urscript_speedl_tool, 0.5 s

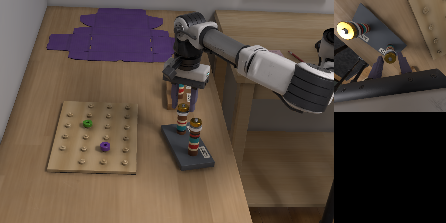R 90 759 1272, 0 100 1, -94 0 35, 38. Base. Camera 866, 3 52 85, 100 -6 0

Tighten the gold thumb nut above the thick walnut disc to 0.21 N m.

speedl(in_tool([0.001, -0.002, -0.001, 0.00, 0.01, -1.12]), a=5)
rq_move(214)
set_base([0.000, 0.000, 0.000])
